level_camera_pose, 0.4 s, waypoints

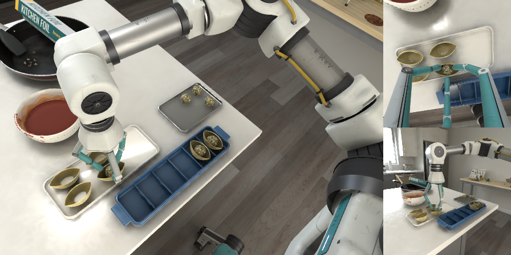R -117 610 283, 0 100 0, 100 0 5, 34, tips 0 -24 199, 20 12 199, -20 12 199. Base. Camera 656, 12 81 57, 99 -14 0
R471652321500600500600500505034t500500500i500500500m500500500 B500500500

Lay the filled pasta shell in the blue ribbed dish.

R471652321500600500600500505061t500487501i511506500m488507500
